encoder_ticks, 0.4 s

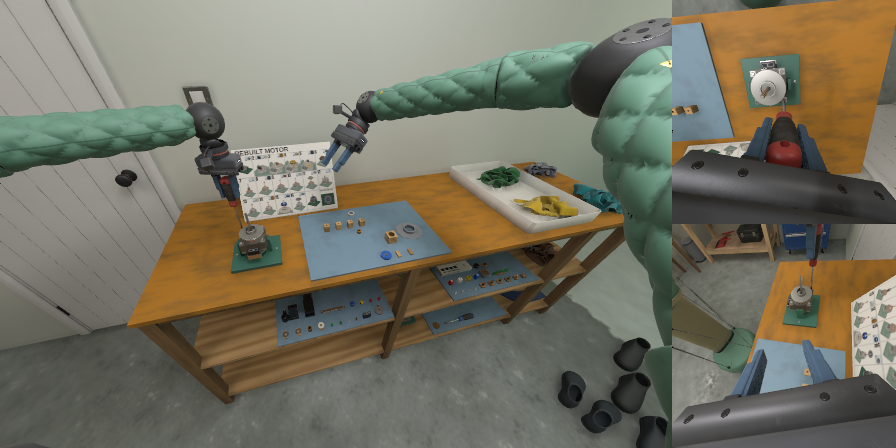R joints 114 19 -121 77 -15 73 85, 819 75 1161, -46 55 -70, 77 64 0, 50. L joints 111 63 -108 110 99 -87 -134, 724 381 1098, 0 0 -100, -1 100 0, 33. Torso joints 691. Camera 150 10 1461, 78 6 -63, 7 -100 0
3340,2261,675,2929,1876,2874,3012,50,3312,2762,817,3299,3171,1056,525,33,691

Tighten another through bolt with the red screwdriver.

3340,2261,676,2929,1876,2875,3012,50,3309,2763,819,3300,3167,1057,293,18,691
